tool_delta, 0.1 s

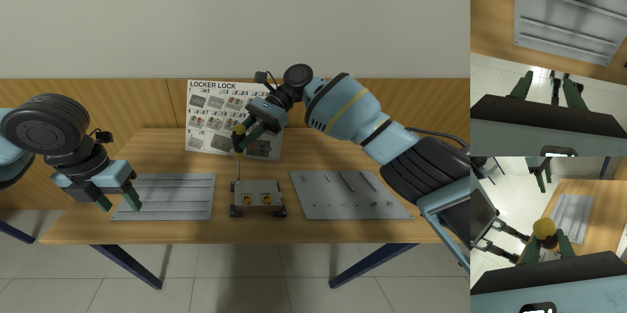R 12 235 347, -72 56 -42, -50 0 86, 33. L -261 317 203, 0 100 0, 100 0 0, 60. Base. Head 0 40. Camera 442, 0 64 77, 100 0 0

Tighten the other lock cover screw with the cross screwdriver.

R497500503500500500467 L500500500 B500500500
